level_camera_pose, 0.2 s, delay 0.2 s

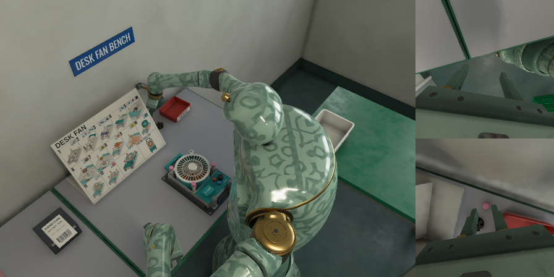R -275 1177 1184, -23 97 5, 16 -1 99, 31. L -137 1117 415, 0 100 0, 93 0 36, 70. Base. Camera 1231, 0 76 65, 100 0 0
R431794546477597505516499599031 L466779354500600500593500536070 B500500500

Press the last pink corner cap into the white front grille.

R431796546476597505517499599031
